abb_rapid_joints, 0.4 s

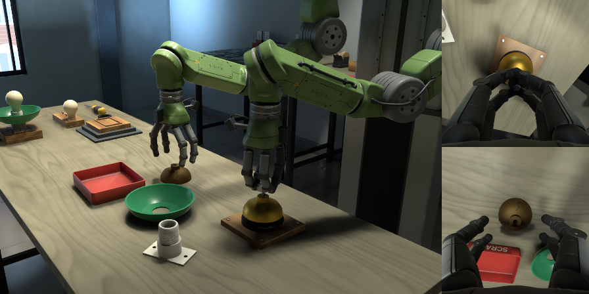R joints 26 -17 56 69 127 138 11, 432 -367 70, 0 0 -100, 0 100 0, 89, tips 19 -53 147, 18 52 147, -18 53 147, -18 -52 147. L joints -30 3 43 66 121 147 162, 472 -30 99, 0 0 -100, -98 -19 0, 0, tips 20 1 146, 18 -5 145, -18 -1 144, -18 5 146. Torso joints 763. Base. Camera 1129 482 480, -68 -65 -33, -69 72 0
T_ROB_R: MoveAbsJ [25.9,-16.6,56.2,68.6,127.4,138.3,11.5], vmax, fine, tool0;
T_ROB_R: g_MoveTo 88.9;
T_ROB_R: Set_thumb [18.6,-52.5,146.7];
T_ROB_R: Set_index [18.4,52.4,147.0];
T_ROB_R: Set_middle [-18.4,52.5,147.1];
T_ROB_R: Set_ring [-18.4,-52.0,146.7];
T_ROB_L: MoveAbsJ [-30.3,3.2,42.6,66.4,120.7,146.6,162.2], vmax, fine, tool0;
T_ROB_L: g_MoveTo 0.0;
T_ROB_L: Set_thumb [19.7,1.1,145.6];
T_ROB_L: Set_index [18.4,-4.8,145.5];
T_ROB_L: Set_middle [-18.4,-1.4,144.3];
T_ROB_L: Set_ring [-18.4,4.7,145.9];
Set_torso [763.3];
Set_base [0.0,0.0,0.0];

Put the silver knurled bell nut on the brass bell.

T_ROB_R: MoveAbsJ [25.8,-16.5,56.2,68.5,127.4,138.3,11.5], vmax, fine, tool0;
T_ROB_R: g_MoveTo 89.2;
T_ROB_R: Set_thumb [18.6,-53.0,146.6];
T_ROB_R: Set_index [18.4,52.7,147.0];
T_ROB_R: Set_middle [-18.4,52.9,147.0];
T_ROB_R: Set_ring [-18.4,-52.3,146.7];
T_ROB_L: MoveAbsJ [-28.9,5.3,42.9,62.2,120.8,149.7,159.7], vmax, fine, tool0;
T_ROB_L: Set_thumb [18.5,-3.7,143.3];
T_ROB_L: Set_index [18.4,3.5,141.6];
T_ROB_L: Set_middle [-18.4,4.3,141.6];
T_ROB_L: Set_ring [-18.4,-3.4,142.2];
Set_base [0.1,0.0,0.0];
